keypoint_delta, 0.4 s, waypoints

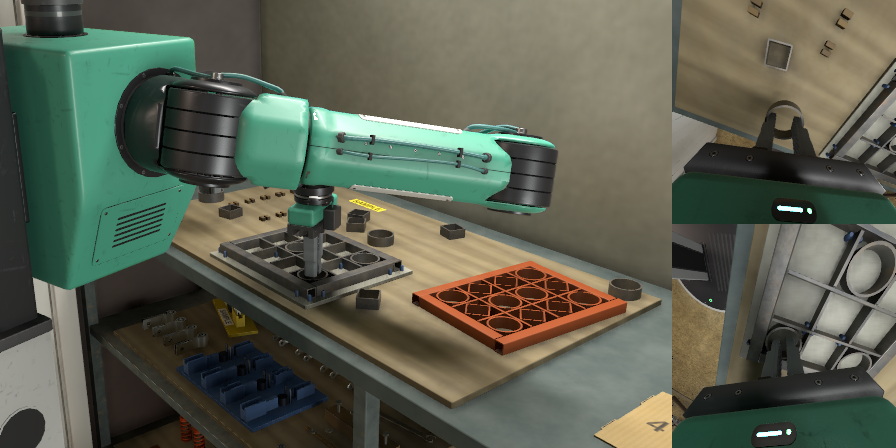R -36 511 1243, -1 100 -1, 36 1 93, 8. L -257 469 1550, 0 100 1, 81 1 -58, 24. Base. Camera 1422, 0 33 94, 100 -1 0

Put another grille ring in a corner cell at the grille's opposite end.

R536475499499501496503501504 L549496420505499496497499501 B500500500
